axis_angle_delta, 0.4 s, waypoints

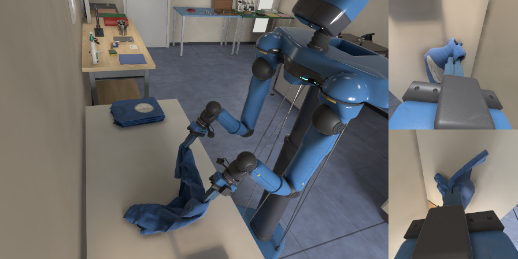R 463 -147 263, 55 7 -83, -78 -31 -55, 2. L 485 187 265, 58 -3 -81, 80 -18 57, 4. Base. Camera 806 724 1061, -32 -74 -60, -94 32 10

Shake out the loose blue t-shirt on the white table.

right position: 4.6 -2.6 5.1; rotation: 0.38 -0.48 -0.79 14.7; gripper: 0.1
left position: 3.0 0.6 4.9; rotation: -0.38 -0.69 0.62 9.8; gripper: 0.3
base: 0.0 0.0 0.0
